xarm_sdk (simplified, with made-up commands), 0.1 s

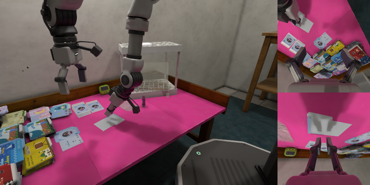R 598 -150 48, 55 -15 -82, 26 97 -1, 16. L 646 -2 230, 0 0 -100, 0 100 0, 96. Camera 355 415 419, 16 -89 -42, -98 -17 -1
right.set_servo_cartesian([598.1, -150.3, 47.8, -179.5, 34.6, 165.1])
right.set_gripper_position(143)
left.set_servo_cartesian([645.7, -1.7, 229.9, 179.9, -0.1, -180.0])
left.set_gripper_position(850)

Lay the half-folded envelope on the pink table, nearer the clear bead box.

right.set_servo_cartesian([601.8, -150.3, 45.5, -179.8, 35.2, 165.0])
left.set_servo_cartesian([645.6, -2.0, 229.7, 180.0, 0.0, -180.0])
